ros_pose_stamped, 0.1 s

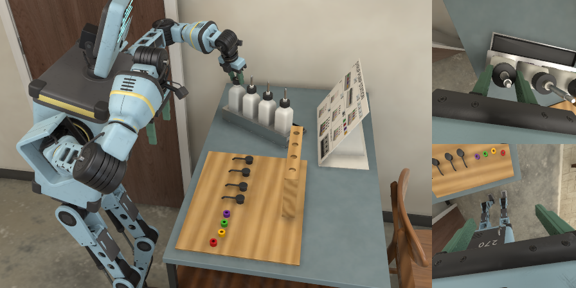R 318 -181 433, 0 0 -100, 0 -100 0, 110. L 398 534 201, 16 26 -95, 86 -51 0, 40. Base. Camera 741 -1183 1172, -20 77 -60, 97 23 -4
right_pose: {position: {x: 0.3178, y: -0.1813, z: 0.4327}, orientation: {x: 1.000, y: 0.000, z: -0.001, w: 0.001}}
right_gripper: {position: 0.1100}
left_pose: {position: {x: 0.3982, y: 0.5342, z: 0.2014}, orientation: {x: -0.858, y: -0.491, z: -0.134, w: 0.075}}
left_gripper: {position: 0.0399}
base: {forward: 0.0000, left: 0.0000, turn_left: 0.000}

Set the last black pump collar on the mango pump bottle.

right_pose: {position: {x: 0.3178, y: -0.1812, z: 0.4327}, orientation: {x: 1.000, y: 0.000, z: -0.001, w: 0.001}}
left_pose: {position: {x: 0.3971, y: 0.5336, z: 0.2009}, orientation: {x: -0.857, y: -0.491, z: -0.135, w: 0.074}}
left_gripper: {position: 0.0310}
